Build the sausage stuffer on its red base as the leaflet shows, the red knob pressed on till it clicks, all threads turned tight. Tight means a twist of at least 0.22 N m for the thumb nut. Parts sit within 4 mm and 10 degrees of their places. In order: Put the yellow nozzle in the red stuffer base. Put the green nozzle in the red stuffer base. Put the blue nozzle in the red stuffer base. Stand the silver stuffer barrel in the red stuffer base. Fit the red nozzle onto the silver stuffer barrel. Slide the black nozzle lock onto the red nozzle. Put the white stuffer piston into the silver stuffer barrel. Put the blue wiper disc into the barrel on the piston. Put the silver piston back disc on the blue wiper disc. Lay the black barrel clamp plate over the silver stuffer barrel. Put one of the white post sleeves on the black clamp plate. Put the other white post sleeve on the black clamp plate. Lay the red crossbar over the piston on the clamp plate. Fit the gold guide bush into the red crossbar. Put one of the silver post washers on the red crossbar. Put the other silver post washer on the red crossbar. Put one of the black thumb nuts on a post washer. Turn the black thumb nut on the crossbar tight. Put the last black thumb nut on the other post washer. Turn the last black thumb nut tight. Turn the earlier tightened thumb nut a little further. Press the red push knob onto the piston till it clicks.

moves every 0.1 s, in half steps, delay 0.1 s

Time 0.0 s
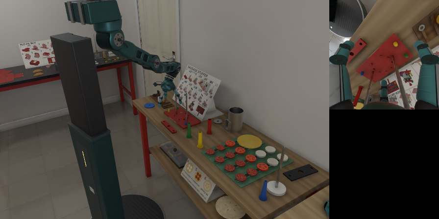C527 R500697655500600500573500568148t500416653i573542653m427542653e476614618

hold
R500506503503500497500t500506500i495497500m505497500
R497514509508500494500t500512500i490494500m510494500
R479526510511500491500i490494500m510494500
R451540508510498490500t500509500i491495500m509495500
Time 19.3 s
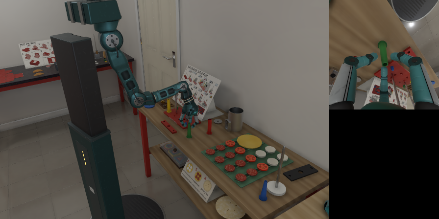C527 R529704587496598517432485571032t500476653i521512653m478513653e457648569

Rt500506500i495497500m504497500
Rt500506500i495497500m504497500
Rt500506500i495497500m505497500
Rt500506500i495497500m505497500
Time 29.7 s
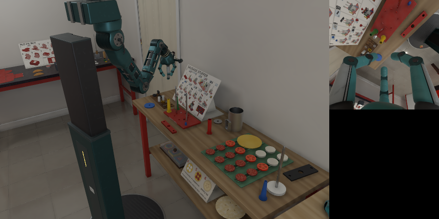C527 R500645651499598518417509445038t500473652i524514653m477514652e460640596

R494480492
hold
hold
hold
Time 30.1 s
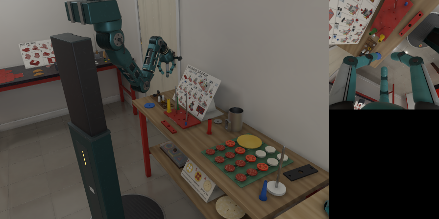C527 R500644651498598517417508445038t500473652i524514653m477514652e461639597

hold
B500500497
B500500491
B500500484
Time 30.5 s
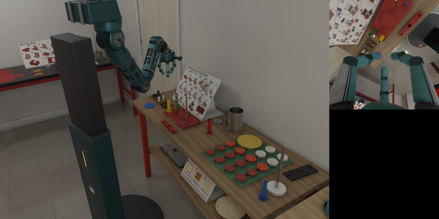C527 R501644649498599517416508446038t500473652i524514653m477514652e461639597

B500500476
R503500497 B500500469
B500500462
B500500456
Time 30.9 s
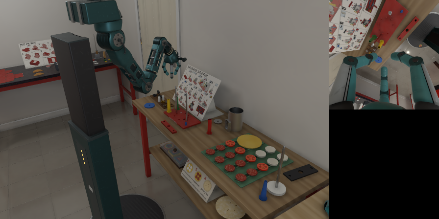C527 R511644640500598517411508455038t500473652i524514653m477514652e466639593

B500500450
B500500444
B500500439
R501500498 B500500434
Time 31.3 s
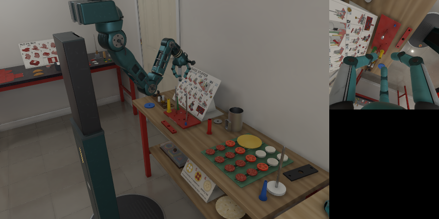C527 R524644625503598517405508469038t500473652i524514653m477514652e472639584

B500500430
B500500427
B500500424
R500498500 B500500421
